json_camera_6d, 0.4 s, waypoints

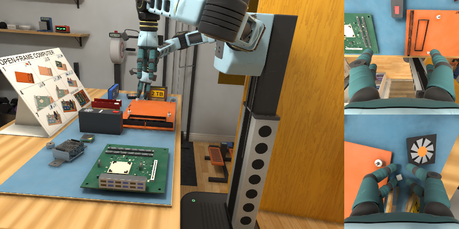R -162 -105 1277, -26 89 38, -18 -43 88, 17, tips 19 -17 131, 19 16 131, -19 16 131, -19 -17 131. L -84 -148 821, -6 93 35, 3 -35 94, 112, tips 19 66 131, 19 -66 131, -19 -66 131, -19 66 131. Base. Camera 396, 6 -93 -35
{"right": {"position": [-0.162, -0.105, 1.277], "rotation": [-0.949, -0.161, -0.271, -0.179, -0.433, 0.883], "gripper": 0.017, "thumb": [0.019, -0.017, 0.131], "index": [0.019, 0.016, 0.131], "middle": [-0.019, 0.016, 0.131], "ring": [-0.019, -0.017, 0.131]}, "left": {"position": [-0.084, -0.148, 0.821], "rotation": [-0.998, -0.066, 0.009, 0.031, -0.349, 0.937], "gripper": 0.112, "thumb": [0.019, 0.066, 0.131], "index": [0.019, -0.066, 0.131], "middle": [-0.019, -0.066, 0.131], "ring": [-0.019, 0.066, 0.131]}, "base": [0.000, 0.000, 0.000]}

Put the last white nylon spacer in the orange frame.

{"right": {"position": [-0.164, -0.102, 1.272], "rotation": [-0.880, -0.251, -0.404, -0.290, -0.390, 0.874], "gripper": 0.017, "thumb": [0.019, -0.017, 0.131], "index": [0.019, 0.016, 0.132], "middle": [-0.019, 0.016, 0.131], "ring": [-0.019, -0.017, 0.131]}, "left": {"position": [-0.084, -0.148, 0.820], "rotation": [-0.998, -0.066, 0.009, 0.031, -0.349, 0.937], "gripper": 0.112, "thumb": [0.019, 0.066, 0.131], "index": [0.019, -0.066, 0.131], "middle": [-0.019, -0.066, 0.131], "ring": [-0.019, 0.066, 0.131]}, "base": [0.000, 0.000, 0.000]}
